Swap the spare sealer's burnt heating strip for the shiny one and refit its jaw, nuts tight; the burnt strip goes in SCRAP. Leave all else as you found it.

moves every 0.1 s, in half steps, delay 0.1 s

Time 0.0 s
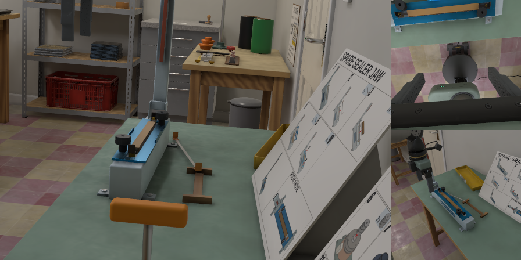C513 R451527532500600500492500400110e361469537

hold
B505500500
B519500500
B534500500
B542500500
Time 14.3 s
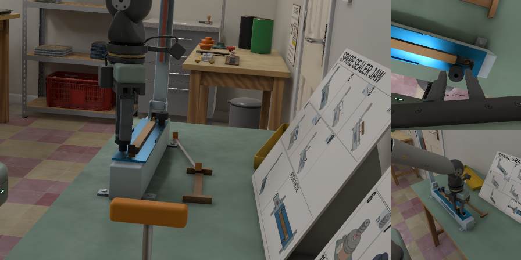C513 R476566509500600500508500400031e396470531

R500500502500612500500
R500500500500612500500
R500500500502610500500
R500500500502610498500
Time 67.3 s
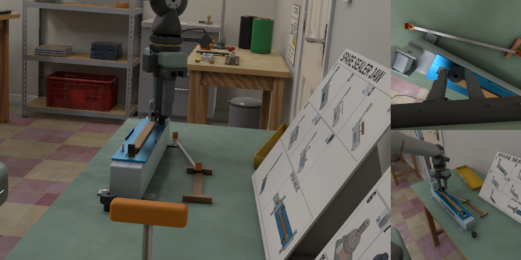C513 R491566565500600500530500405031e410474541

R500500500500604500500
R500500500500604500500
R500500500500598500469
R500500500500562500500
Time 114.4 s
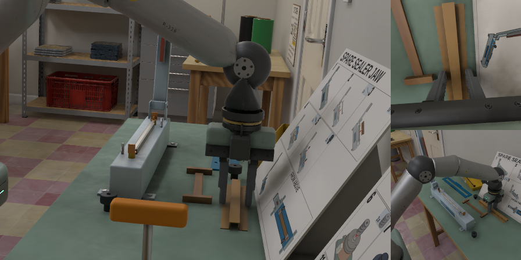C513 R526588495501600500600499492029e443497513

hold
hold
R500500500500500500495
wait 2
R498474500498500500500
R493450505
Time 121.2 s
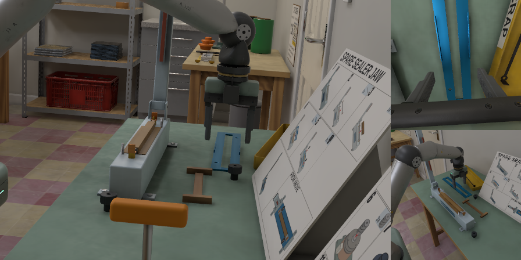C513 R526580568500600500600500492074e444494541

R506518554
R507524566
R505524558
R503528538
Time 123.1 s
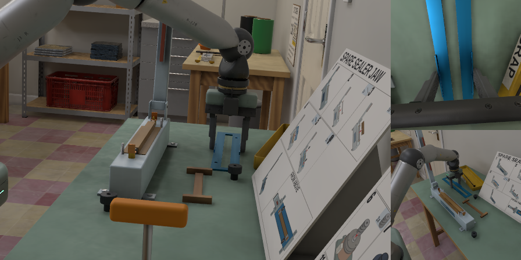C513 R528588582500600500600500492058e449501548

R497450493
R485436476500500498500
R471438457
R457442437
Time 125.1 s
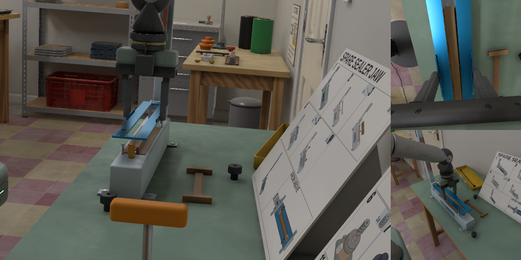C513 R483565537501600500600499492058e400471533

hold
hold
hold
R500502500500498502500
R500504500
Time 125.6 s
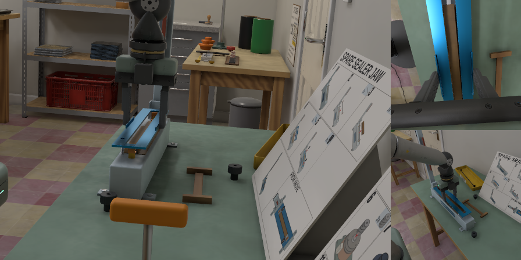C513 R483567537501600500600499492058e401471533

R500506500
R500508500
R500510500
R500510500
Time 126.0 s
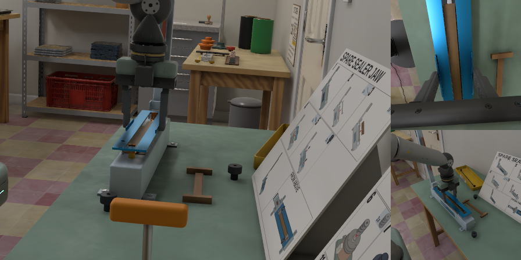C513 R483569537500600500600500493058e402472532

R500508500
R500508500
R500510500
R500512500
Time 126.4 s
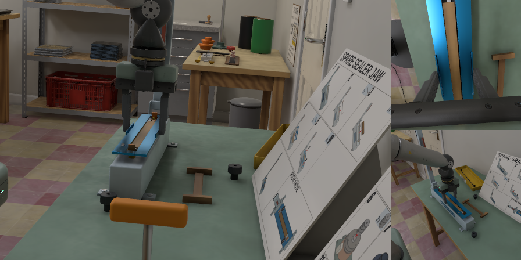C513 R483571537500600500600500493058e403472532

R498508500
R500508500
hold
hold
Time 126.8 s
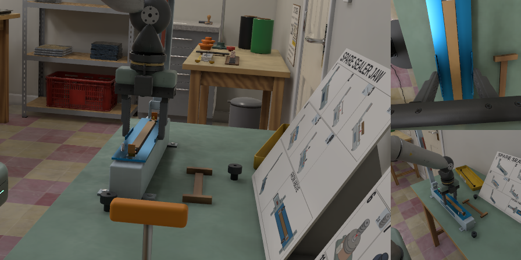C513 R483573537500600500600500493058e404472532

hold
R500502500500500500516
hold
hold
hold
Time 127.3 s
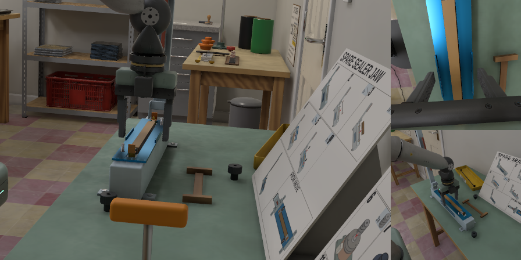C513 R483573537500600500600500493074e404472532

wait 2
R500492500
R500484500
R500480500
R500482502
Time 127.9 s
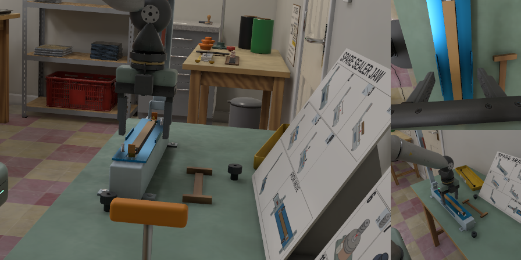C513 R484571537500600500600500493074e403472532

R500488502
hold
hold
R500502500500500500460
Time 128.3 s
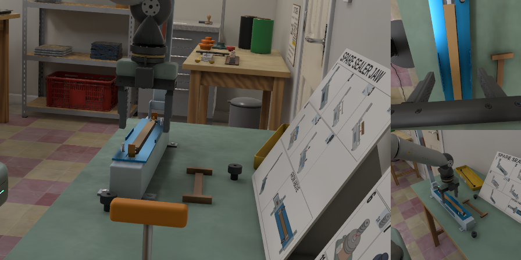C513 R484569537500600500600500493074e402472532

R500502500500500500460
R500500500500500500460
R500500500500500500465
hold
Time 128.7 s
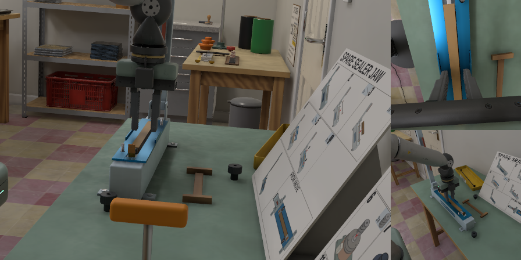C513 R484569537500600500600500493011e402472532

hold
hold
R500504500
R500508500
R500510500
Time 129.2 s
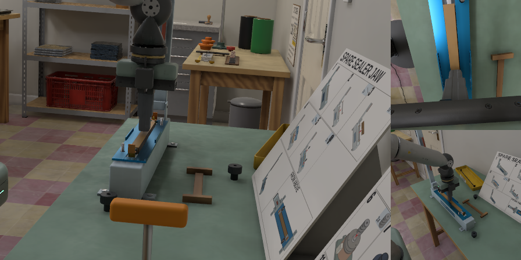C513 R484570537500600500600500493000e402472532

R500510500
R500506498
R501506496
R501506494
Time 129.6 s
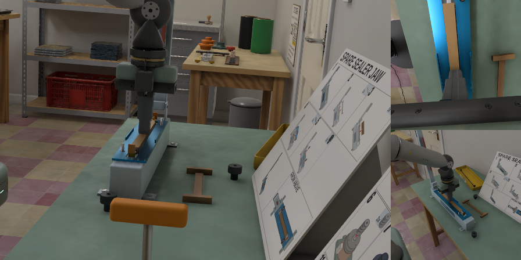C513 R484571537500600500600500493000e403472532

R501506494
R499506494
hold
hold
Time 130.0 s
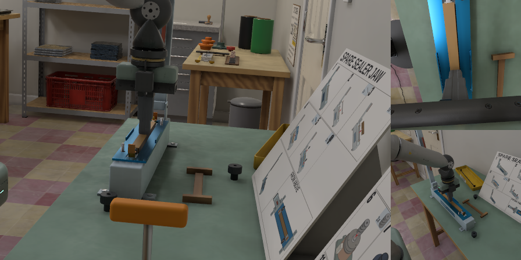C513 R484571536500600500600500493000e403472532

hold
R499486496
R499464494500500500540
R497450484500496500500
R496452470500492500500
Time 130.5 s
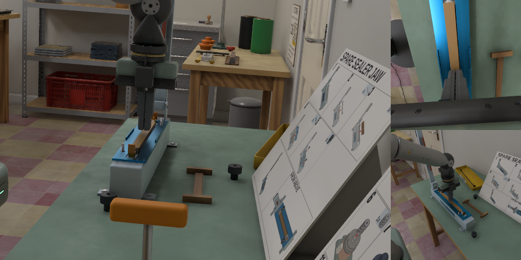C513 R483566535500600500600500493031e400471532

R492468451500490500500
R489488435500486500500
R488502415500480500500
R486506397500476500500
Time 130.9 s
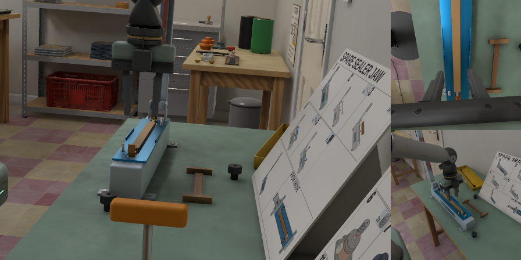C513 R482560523500600500600500503040e397471531

R485506389500474500500
R485506389498474500500
R483508391498474500500
R484510395500476500500
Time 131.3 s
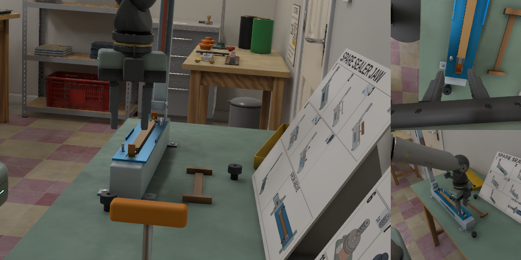C513 R478562499500600500597500522040e399471526

R487512413500480500500
R491522432498484500500
R494540456498488500500
R495554474500494500500
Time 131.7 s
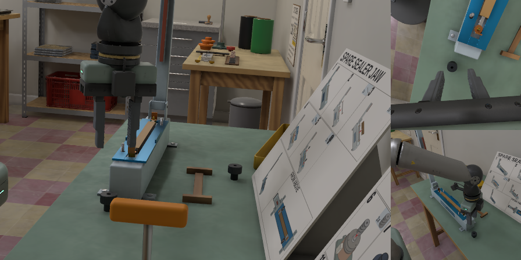C513 R476566481500600500593500536040e403473521

R498552490
R499544496
R500524500
hold
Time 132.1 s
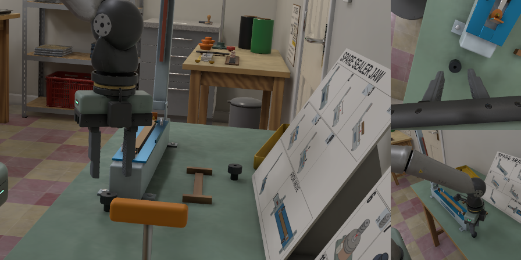C513 R475575479500600500593500538040e406474518

hold
hold
R500518500
R498534500
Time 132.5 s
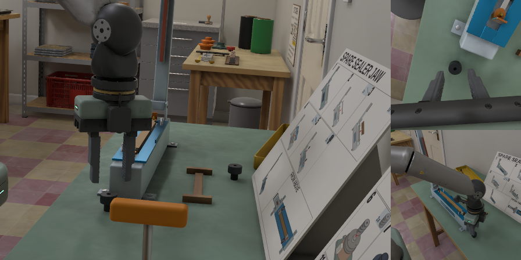C513 R475578479500600500593500538040e407475518

R498536500
R498528502
R500516500
R500506500
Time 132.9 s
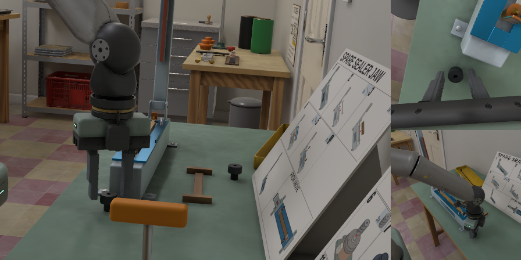C513 R475584479500600500593500538040e409476516

R500500500
hold
R500500500500500498460
R500500500
hold
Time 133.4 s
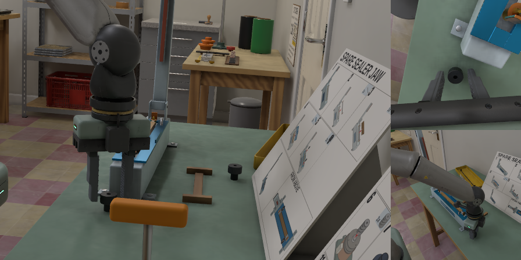C513 R475584479500600500593500537032e409476516

hold
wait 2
R500478500498500502500
R500454500
R500442500
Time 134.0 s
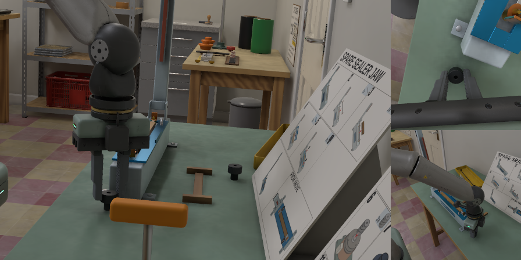C513 R475581479500600499593501538026e407475518

R500442500
R500442500
R500442502
R501438506500498500500
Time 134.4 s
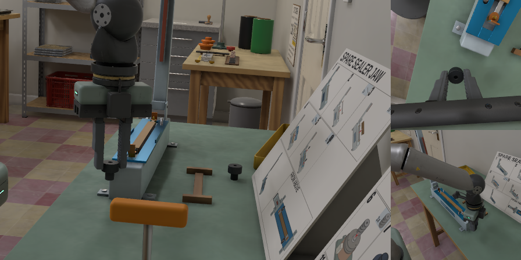C513 R475568479500600499593501537026e402473521

R501438514500494500500
R503448536500484502500
R505462558500474502500
R504472583502464500500
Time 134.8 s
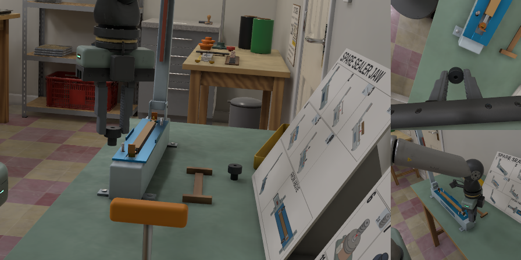C513 R476556485499600499589501545026e397471525

R504478595502458500500
R505488589500460500500
R503502569500468500500
R502524544502480500500
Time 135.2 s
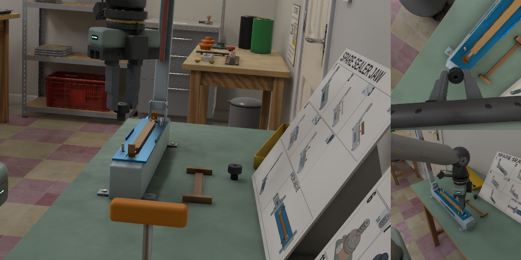C513 R476552504500600499572501569026e392470530

R503546526502488500500
R502552510
R498542502
R498524500
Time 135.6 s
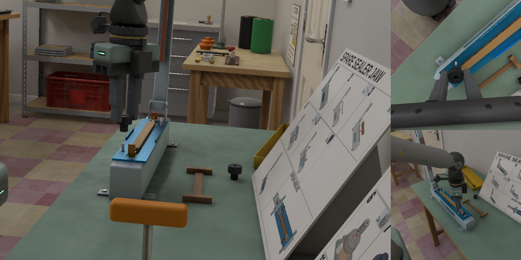C513 R477561509500600500567500575026e395470530

hold
hold
hold
R502500500
R502504498
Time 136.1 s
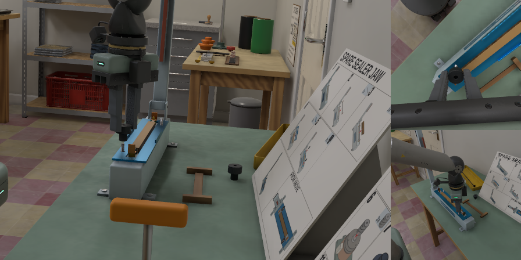C513 R477563509500600500567500575026e395470529

R500508498500508500500
R500508500500524500500
R500510500498534500500
R500512500498536500500
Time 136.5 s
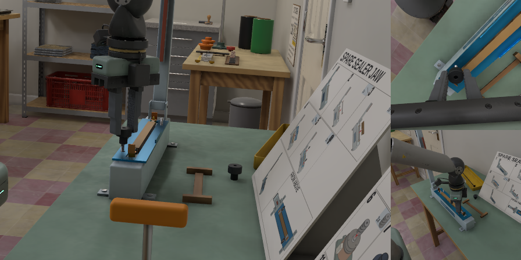C513 R477564509500600499577500564026e396470529

R500516500500528500500
R500520498500514500500
R500510500
hold
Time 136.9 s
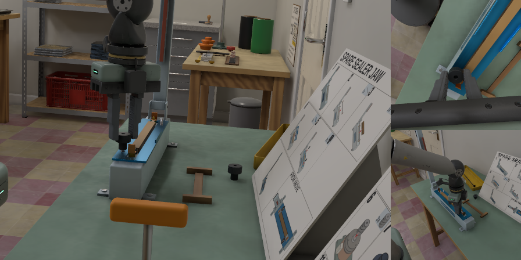C513 R476567509500600499585500553026e397471529

hold
R502502498500546500500
R502500498500592500500
R502500498500608500500
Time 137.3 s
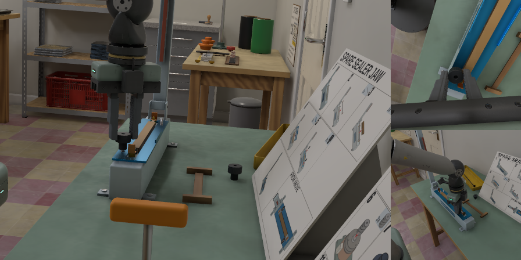C513 R476567509499600500598501522026e397471529

R502500498500608498500
R502500498498610498500
R502500498498610500500
R502500498500610498500
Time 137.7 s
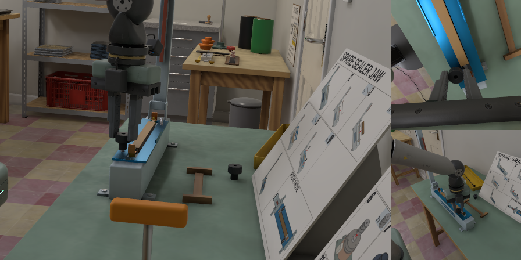C513 R476567509499600500588500452026e397471529

R502500498500610498500
R502500498500610500500
R502500498498610498500
R502500498498610498500
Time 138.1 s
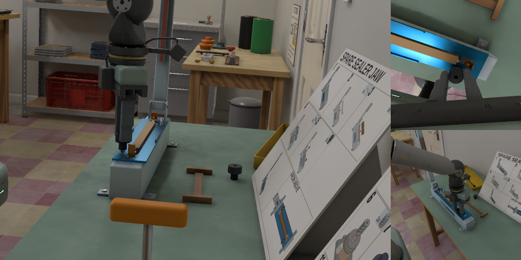C513 R476567509500600500514500401026e397471530

R502500498498608500500
R502500498498608500500
R502500498498610498500
R502500498498610498500
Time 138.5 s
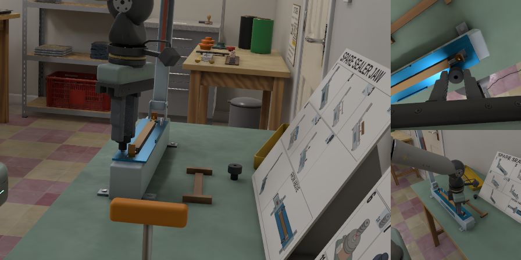C513 R476567509499600500445500416026e397471530

R502500498498610498500
R502500498498610500500
R502500498498608500500
R502500498498608500500
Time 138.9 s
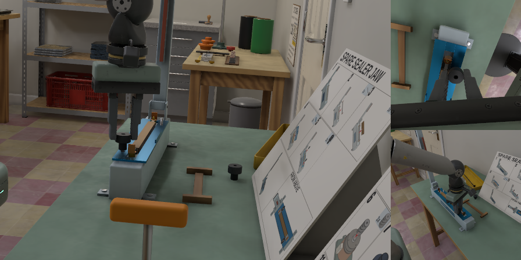C513 R476567509499600500400499494026e397471531

R502500498498608498500
R502500498498608498500
R502500498500610500500
R502500498500610498500
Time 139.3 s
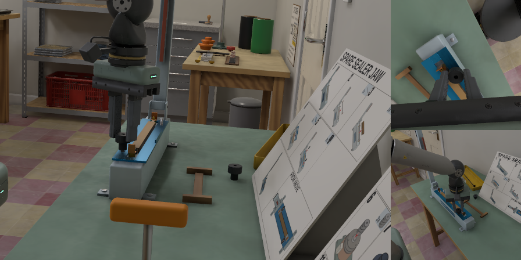C513 R476567509499600500428499570026e398471531

R502500498498602498500
R502500498498564500500
hold
hold
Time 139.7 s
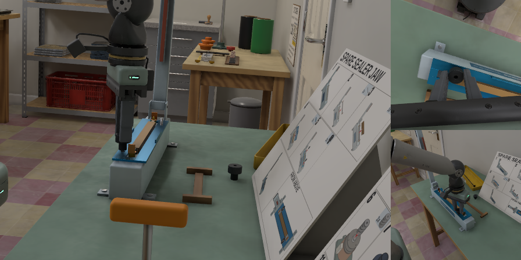C513 R476567509499600500469500595026e398471531

hold
R502500498500500498510
R502500498500500498505
hold
hold
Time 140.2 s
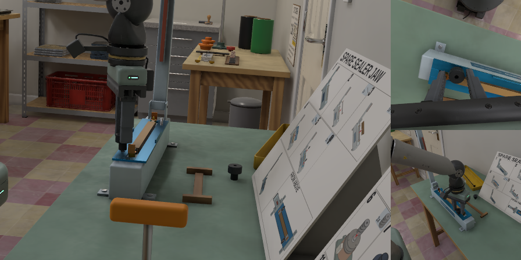C513 R477567509500600500470500595031e398471531

R500500500498474500500
R500500500500428500500
R500500500500396502500
R500500500500388500500
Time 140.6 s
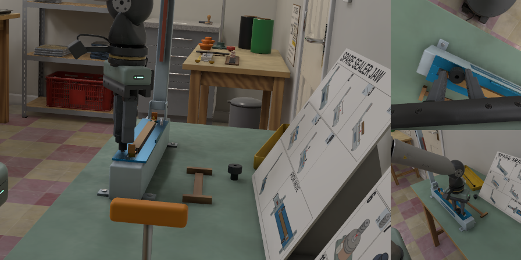C513 R477567509500600500447500585031e397471531

R500500500500388500500
R500498500500388500500
R500498500500388502500
R500500500500388502500
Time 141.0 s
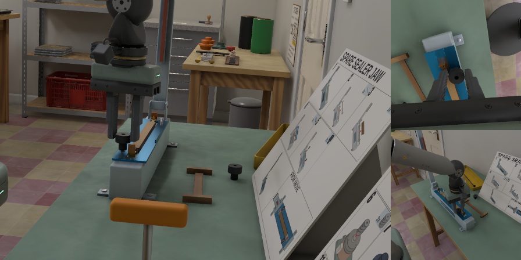C513 R477567509500600499400500505031e397471531

R500500502500386500500
R500500500500386500500
R500500500500388502500
R500500500500388502500
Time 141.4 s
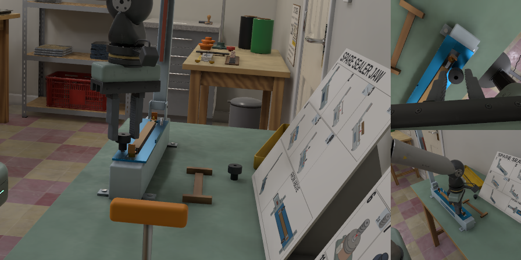C513 R477567509500600499424500435031e397471531

R500500500500386500500
R500500500500386500500
R500500500500388502500
R500498500500388502500
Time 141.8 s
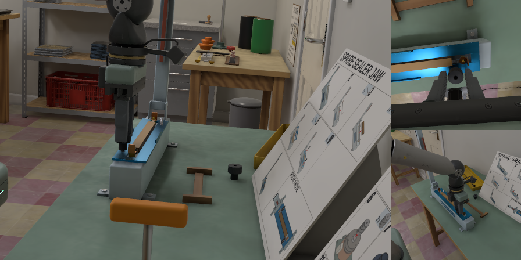C513 R477567509500600499510499400031e397471530

R500498500500386500500
R500500498500386500500
R500500500500388500500
R500500500500388500500
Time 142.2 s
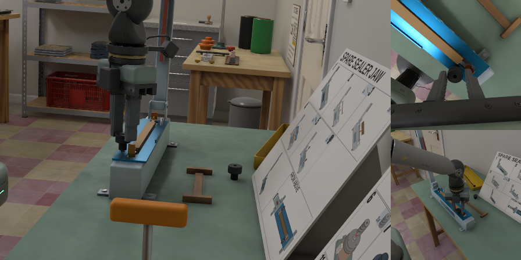C513 R477567509500600499582500443031e397471530

R500500500500388502500
R500500500500386502500
R500500500500412500469
R500498500500460500500
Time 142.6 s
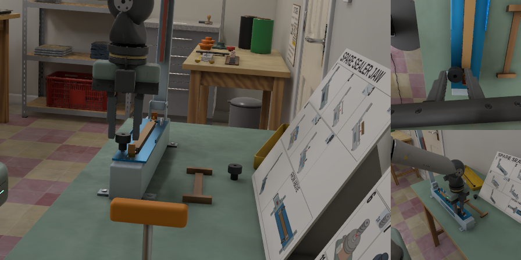C513 R477567509499600499598501522030e397471529

R500500500500490500500
hold
R500500500500526500500
R500500500500572500500
